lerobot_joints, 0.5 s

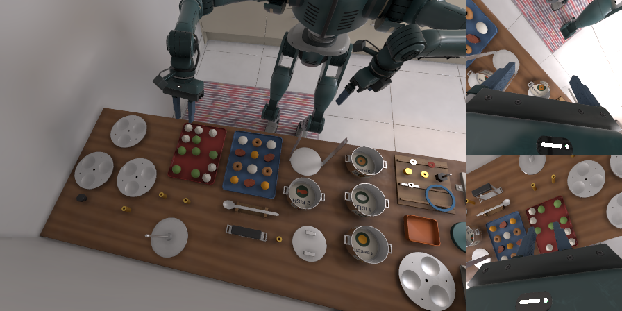R joints 104 44 -91 64 -94 74 20, 665 -350 265, 50 1 -86, 0 -100 -1, 36. L joints 110 42 -90 104 -66 96 -71, 410 145 248, -9 -9 -99, -70 71 0, 110. Torso joints 344. Base. Camera 949 -52 833, -34 -17 -93, -33 94 -6
{"right_j1.pos": 104.4, "right_j2.pos": 44.4, "right_j3.pos": -91.0, "right_j4.pos": 63.7, "right_j5.pos": -94.5, "right_j6.pos": 74.0, "right_j7.pos": 20.4, "right_grip.pos": 32, "left_j1.pos": 110.0, "left_j2.pos": 41.7, "left_j3.pos": -90.4, "left_j4.pos": 104.1, "left_j5.pos": -65.5, "left_j6.pos": 96.4, "left_j7.pos": -70.6, "left_grip.pos": 100, "t1.pos": 344.2, "forward.pos": 0.0, "left.pos": 0.0, "turn_left.pos": 0.0}

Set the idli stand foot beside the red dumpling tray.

{"right_j1.pos": 101.7, "right_j2.pos": 38.9, "right_j3.pos": -91.1, "right_j4.pos": 55.0, "right_j5.pos": -94.5, "right_j6.pos": 71.3, "right_j7.pos": 17.9, "right_grip.pos": 32, "left_j1.pos": 111.4, "left_j2.pos": 49.6, "left_j3.pos": -92.6, "left_j4.pos": 105.9, "left_j5.pos": -64.2, "left_j6.pos": 91.2, "left_j7.pos": -46.6, "left_grip.pos": 100, "t1.pos": 343.7, "forward.pos": 0.0, "left.pos": 0.0, "turn_left.pos": 0.0}
